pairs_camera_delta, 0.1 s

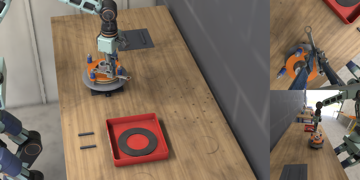R -96 -73 1832, 1 78 63, -39 58 -72, 12. Base. Camera 1231, -1 -78 -63

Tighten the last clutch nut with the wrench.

position x=-8 y=+0 z=+0 rotation rx=+0.1 ry=-0.2 rz=+0.3 grip=-12
